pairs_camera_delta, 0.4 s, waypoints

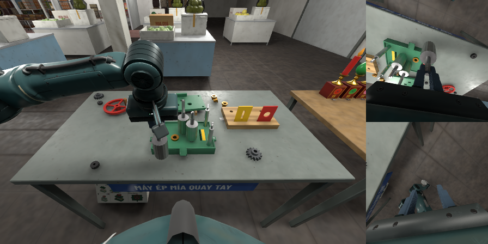R 446 195 282, 0 76 65, 76 42 -49, 50. L -73 17 410, -4 53 85, -100 5 -8, 13. Base. Head 0 41. Camera 1308, 0 -75 -66

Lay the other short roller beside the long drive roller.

R: position x=+0 y=+0 z=-1 rotation rx=+0.0 ry=+0.0 rz=+0.1 | L: position x=+29 y=-41 z=+53 rotation rx=+1.2 ry=-0.3 rz=-0.9 grip=-12 | base forward=+0 left=+0 turn_left=+0.0 | head pan=+0.2 tilt=+0.0
